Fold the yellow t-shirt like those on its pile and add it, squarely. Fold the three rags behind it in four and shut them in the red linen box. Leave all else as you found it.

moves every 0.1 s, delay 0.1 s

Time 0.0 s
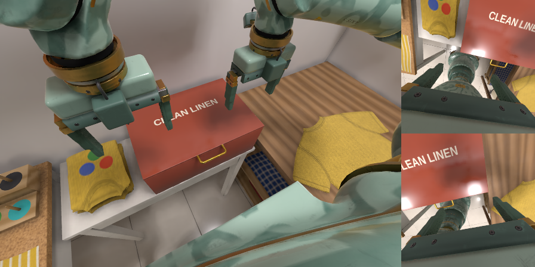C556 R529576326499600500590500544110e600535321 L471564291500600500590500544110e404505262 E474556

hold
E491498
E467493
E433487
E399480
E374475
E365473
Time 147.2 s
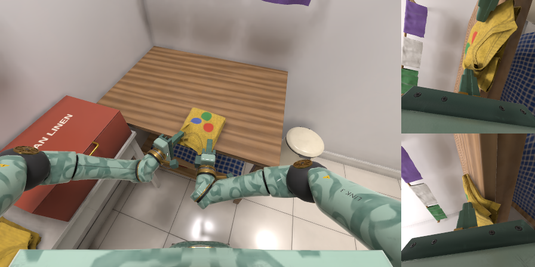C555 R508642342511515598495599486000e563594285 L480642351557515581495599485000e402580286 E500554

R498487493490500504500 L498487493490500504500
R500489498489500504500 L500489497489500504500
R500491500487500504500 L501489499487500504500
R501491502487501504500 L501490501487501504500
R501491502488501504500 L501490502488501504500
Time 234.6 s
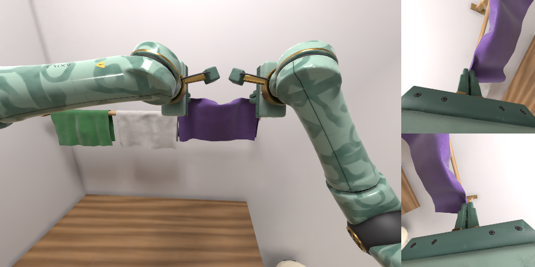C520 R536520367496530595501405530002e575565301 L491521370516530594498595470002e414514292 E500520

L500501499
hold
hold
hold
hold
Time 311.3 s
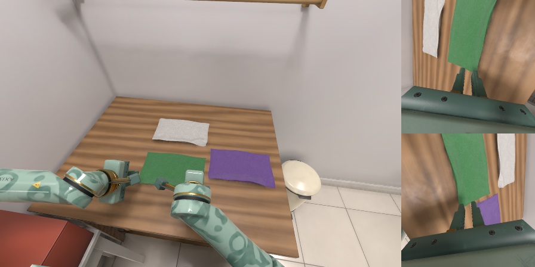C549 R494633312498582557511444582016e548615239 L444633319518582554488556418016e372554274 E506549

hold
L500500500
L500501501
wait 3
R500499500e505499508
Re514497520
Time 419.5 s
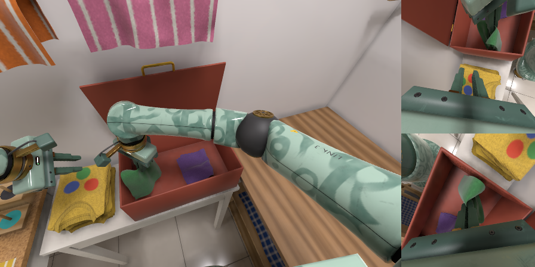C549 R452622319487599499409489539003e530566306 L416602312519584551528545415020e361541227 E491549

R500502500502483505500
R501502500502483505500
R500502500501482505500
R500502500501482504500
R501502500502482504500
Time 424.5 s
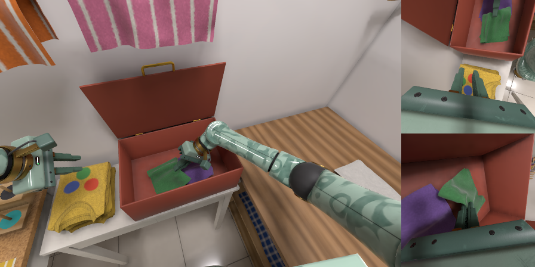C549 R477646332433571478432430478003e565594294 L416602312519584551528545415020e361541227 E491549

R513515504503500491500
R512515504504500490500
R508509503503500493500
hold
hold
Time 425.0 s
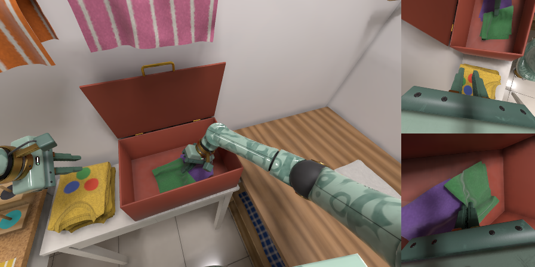C549 R482652334443580482424440475003e565593295 L416602312519584551528545415020e361541227 E491549

hold
R500499499500500500514
hold
hold
R500500500
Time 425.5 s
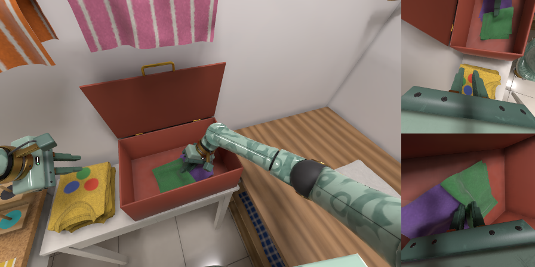C549 R482652334443580482424440475017e565593295 L416602312519584551528545415020e361541228 E491549

hold
hold
R503496500
R509489502
R512482503500500499500
R508479502501500496500
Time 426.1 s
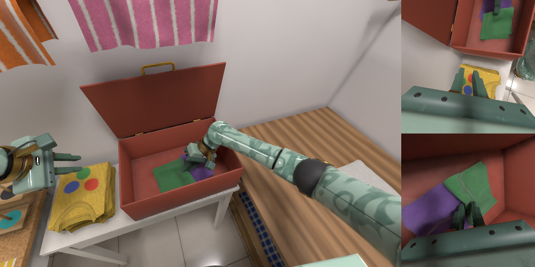C549 R485648335444581482423441475017e568592296 L416602312519584551528545415020e361541227 E491549

R504479500502501494500
R502479498502502492500
R501480497502505492500
R498480496502509492500
R494482495501512492500e500487510
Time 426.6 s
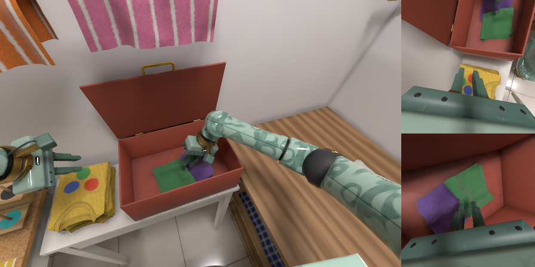C549 R486639334452587488416451478017e571588299 L416602312519584551528545415020e361541227 E491549

R490483494501512492500
R486484493501512491500
R483484492501512491500
R486488493501510493500
R493494496501505497500
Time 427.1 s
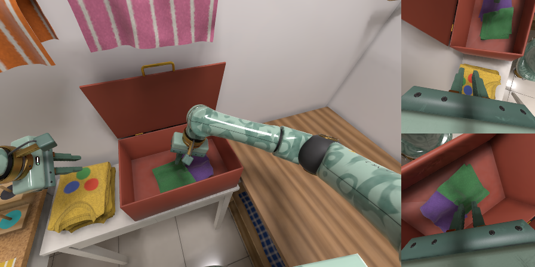C549 R479630330465594499406465498017e566580305 L416602312519584551528545415020e361541228 E491549

hold
hold
hold
R507484497500506499523
R515469495500512497500
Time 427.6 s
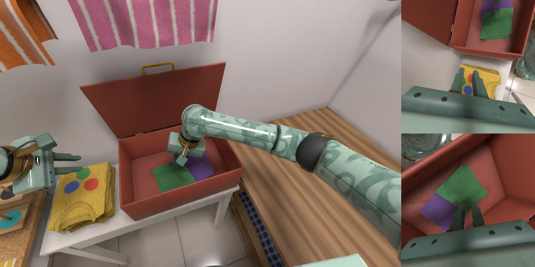C549 R480628329466594501406466502023e567579306 L416602312519584551528545415020e362541227 E491549

R522464494500515497500
R527470494499515497500
R531476494499514497500
R535480495499513497500
R542484496499512497500
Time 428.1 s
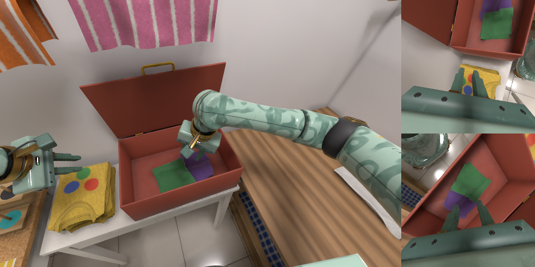C549 R494613326472596508408471526040e580570308 L416602312519584551528545415020e361541227 E491549

R549486497499512498500
R554488497499512498500
R556490497499511498500
R556493497499511497500
R556496497498511497500
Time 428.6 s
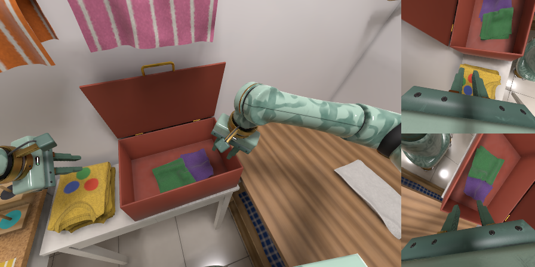C549 R521608325477597513415474545040e603562300 L416602312519584551528545415020e361541227 E491549

R554499496498510498500
R554501495498509498500
R553502494497508497500
R552503494497508497500
R552505495498508497500
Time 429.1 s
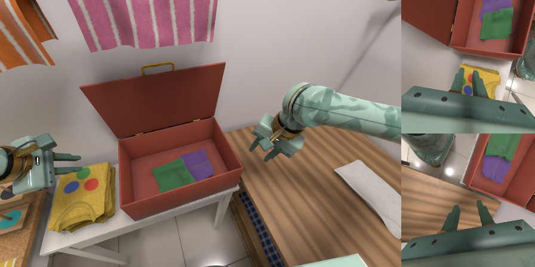C549 R548608322483598512423479560040e622555283 L416602312519584551528545415020e361541227 E491549

R552506494498508497500
R552506494498508497500
R552506494498508497500
R552507494498508498500
R552508493497508498500
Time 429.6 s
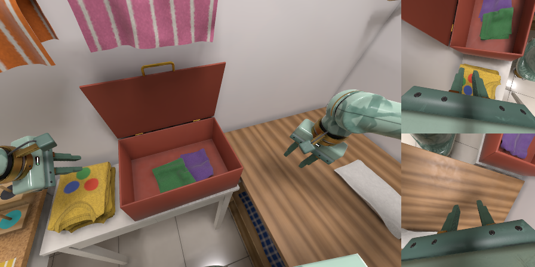C549 R575612320489599511431484571040e633546264 L416602312519584551528545415020e361541227 E491549

R552508493497508497500
R551507494498508497500
R550507493498508498500
R551508493498508498500
R551508493498508498500
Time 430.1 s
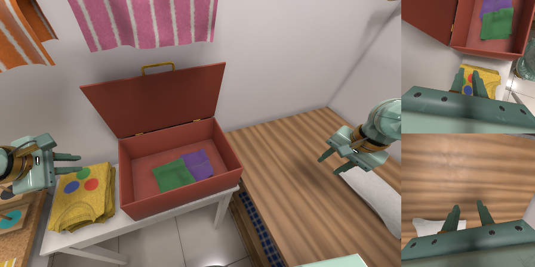C549 R602616316494600508442490581040e636537252 L416602312519584551528545415020e361541228 E491549

R551508493498508498500
R550509492498508498500
R549510492498508498500
R550510492498509498500
R550511492497509499500
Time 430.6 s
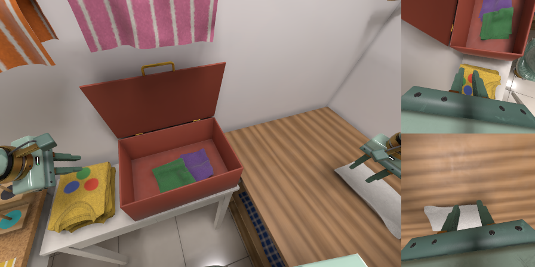C549 R628621313497600504454495589040e637533247 L416602312519584551528545415020e361541227 E491549

R549511492498508499500
R549512492498508498500
R549512492498508498500
R545511493498508498500
R529507495
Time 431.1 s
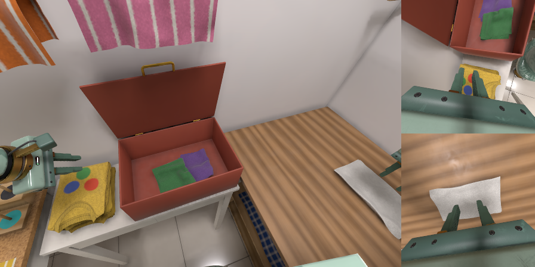C549 R651627309499600501467499594040e637535248 L416602312519584551528545415020e361541228 E491549

hold
hold
hold
hold
hold
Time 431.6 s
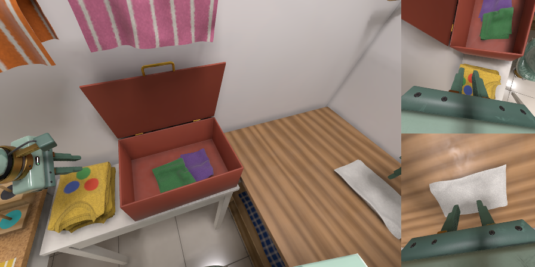C549 R656628308500600500469500595040e636536249 L416602312519584551528545415020e361541228 E491549

hold
R499500500
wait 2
R500500500
hold
R502505501
R505515503
R506524505
R506527505500499500500
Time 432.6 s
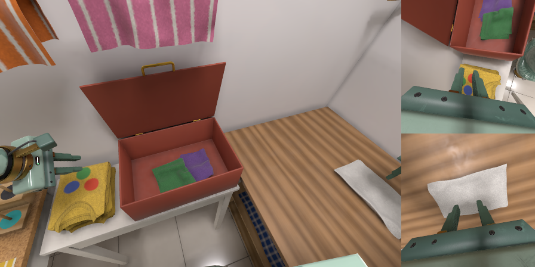C549 R657633310500600500469500595040e636540253 L416602312519584551528545415020e361541228 E491549

R505526503
R503526502
R502526501500499499500
R501527500
R501520500
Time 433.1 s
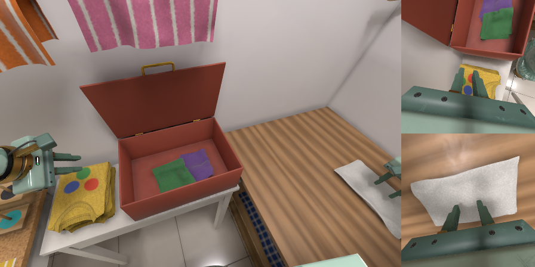C549 R659647311500600500468500595040e634549260 L416602312519584551528545415020e361541228 E491549

R500510500
hold
hold
hold
hold
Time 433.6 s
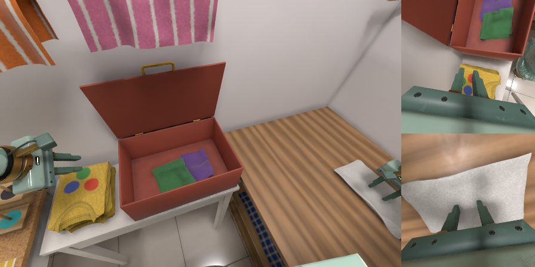C549 R659651311500600500467500595040e633551261 L416602312519584551528545415020e361541227 E491549

R500502499
R500504499
hold
R500501500
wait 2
R500500500
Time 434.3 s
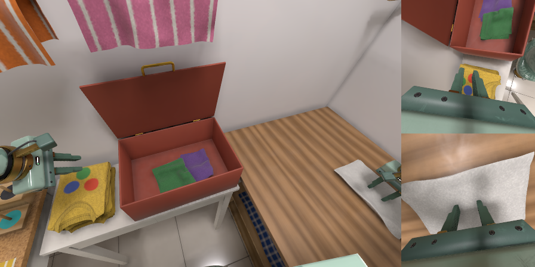C549 R659652311501600500467500595040e633552261 L416602312519584551528545415020e361541228 E491549

R500501500
hold
hold
hold
R500501500
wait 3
R500501499500500500497
hold
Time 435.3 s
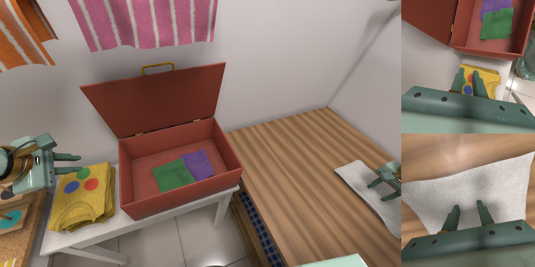C549 R659652311500600500468500595039e633552261 L416602312519584551528545415020e361541228 E491549

hold
R500501500500500500497
hold
R500501499499500500497
hold
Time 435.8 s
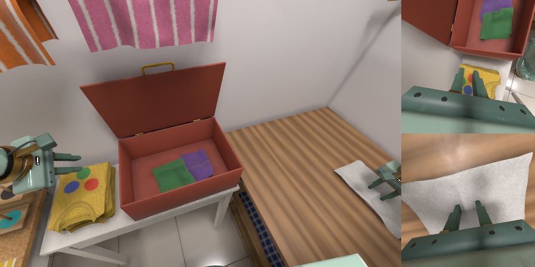C549 R659652311500600500468500595031e633552261 L416602312519584551528545415020e361541228 E491549

R500501499500500500497
hold
R500501499500500500497
hold
R500501500499500500497
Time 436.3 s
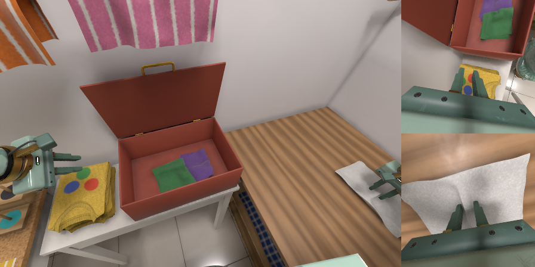C549 R659653311500600501468500595026e633552261 L416602312519584551528545415020e361541228 E491549

hold
R500501499500500500497
hold
R500501499500500500497
hold
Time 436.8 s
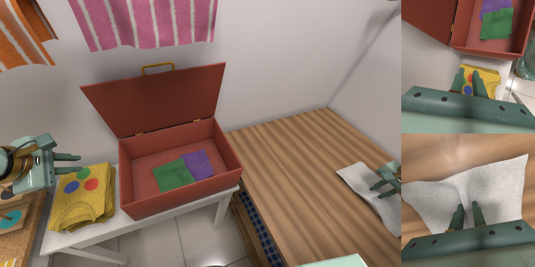C549 R659652311500600500468500595017e633552261 L416602312519584551528545415020e361541228 E491549

R500501500499500500497
hold
R500501499500500500497
hold
R500501499500500500497
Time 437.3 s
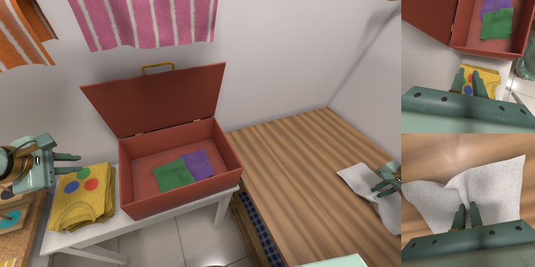C549 R659652311500600500468500595012e633552261 L416602312519584551528545415020e361541228 E491549

hold
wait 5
R500501500500499500496
hold
hold
hold
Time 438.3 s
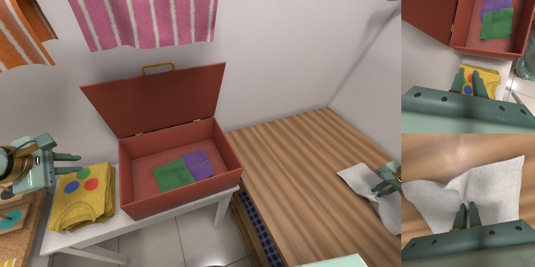C549 R659653311500600500467500594009e633552261 L416602312519584551528545415020e361541228 E491549

R500501499499500500497
hold
R500501500500500500497
R500501500500500500497
R500501499500500500497
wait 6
R500492499
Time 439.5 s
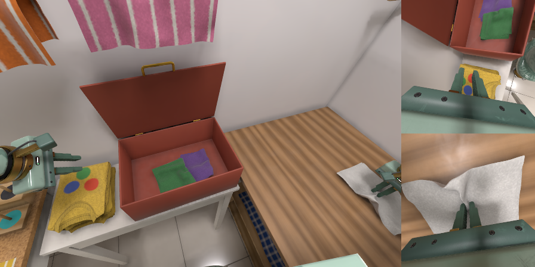C549 R659652311501600500467500595008e633552261 L416602312519584551528545415020e361541228 E491549

R500482500
R501476500
R500476500
R500476500
R499476500
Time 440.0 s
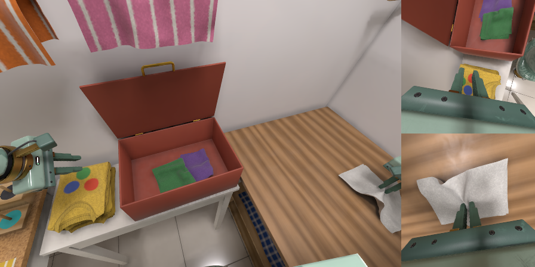C549 R659642311501600500467500594008e635545257 L416602312519584551528545415020e361541227 E491549

R498477500
R497477500
R496477500
R494478500
R493478500
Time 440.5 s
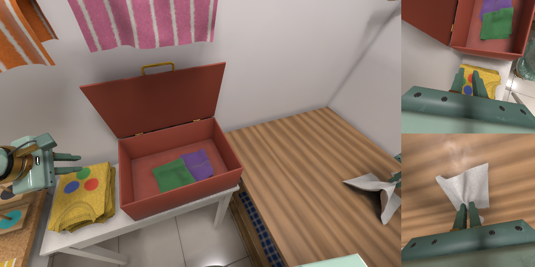C549 R657630311501600500467500594008e636539252 L416602312519584551528545415020e361541228 E491549

R492478500e502493489
R490478500
R489478501
R488479501
R487479501
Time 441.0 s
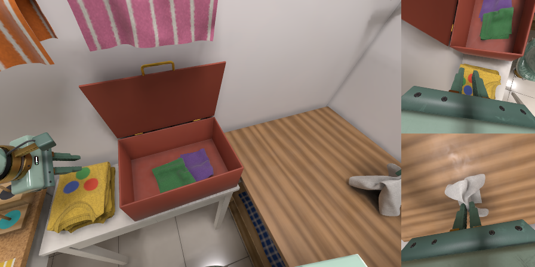C549 R653619311501600500467500594008e637535248 L416601312519584551528545415020e361541227 E491549

R487479500
R487480500
R491488500
hold
hold
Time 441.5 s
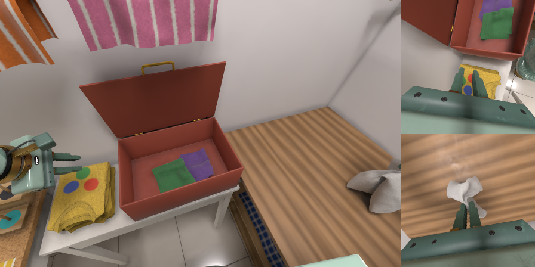C549 R647610311501600500467500594008e637531244 L416602312519584551528545415020e361541227 E491549

hold
hold
hold
hold
hold
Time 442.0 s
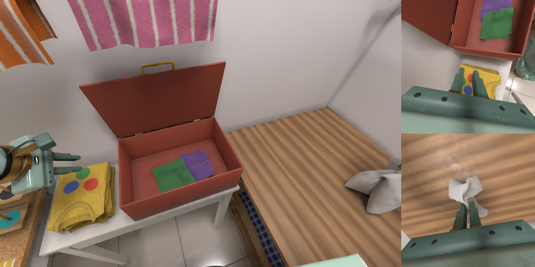C549 R647610311501600500467500594008e637531244 L416601312519584551528545415020e361541227 E491549

hold
hold
hold
hold
E495499
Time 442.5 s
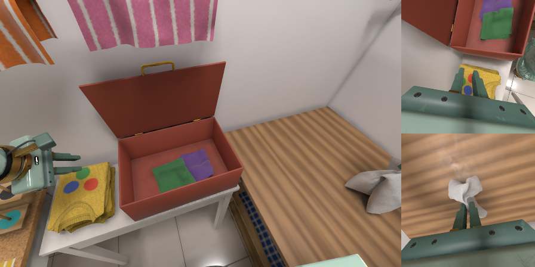C549 R647610311501600500467500594008e637531244 L416601312519584551528545415020e361541227 E491549

E475496
E443492
E408488
E383485
E376484
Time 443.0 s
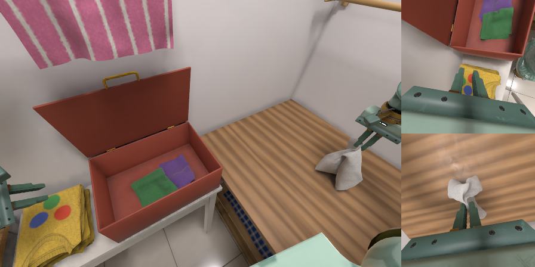C547 R615611353501600500440500580008e626532286 L395602282503584555553545428020e369542185 E473546

E387485
E414488
hold
hold
hold
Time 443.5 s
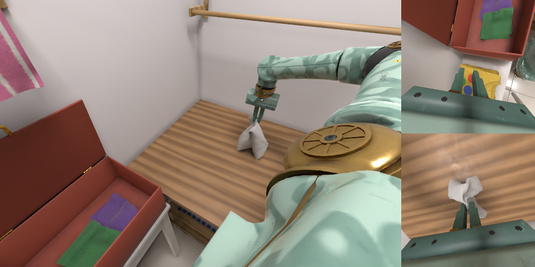C543 R554612389501600500412500548008e592533332 L383603234480584551578545456020e400543134 E449543

hold
hold
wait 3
R495490496501501500500 L504499509501502502500
R490481492502501500500 L509498518502503504500
R487477490503501500500 L511497522503504505500
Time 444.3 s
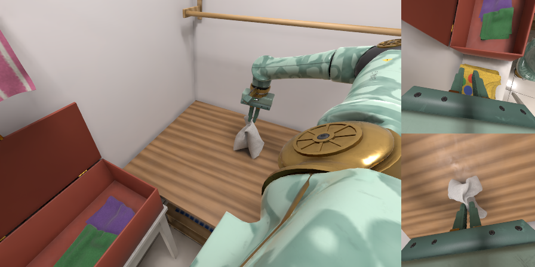C543 R552610389501600501412500548008e592532332 L384603235479583552576547456020e398543136 E448543

R487478490503500499500 L510497521503504505500
R487478490503500499500e505498495 L510497522503504505500
R488478491 L511497522502504505500
R488478491502501500500 L511497522502504505500
R488478491503501500500 L510497522503504505500
